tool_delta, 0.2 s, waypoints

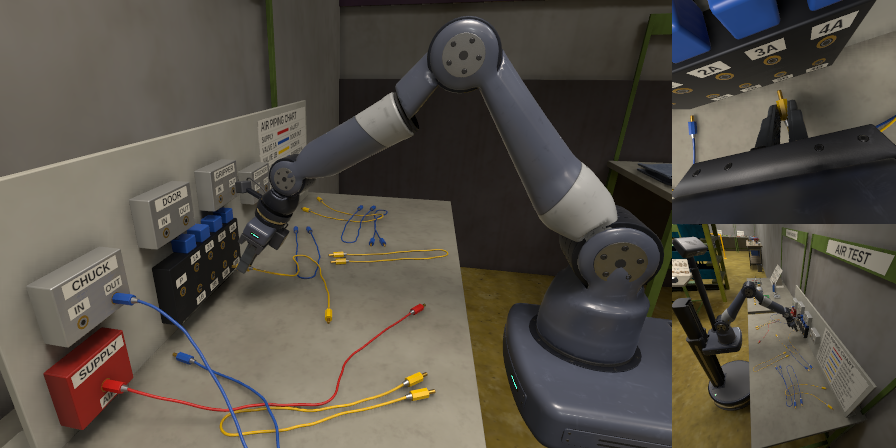R -186 374 731, -49 87 12, 23 0 97, 13. Base. Camera 458, 0 37 93, 100 0 0

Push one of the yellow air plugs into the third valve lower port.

R513507510500499500488 B501500500
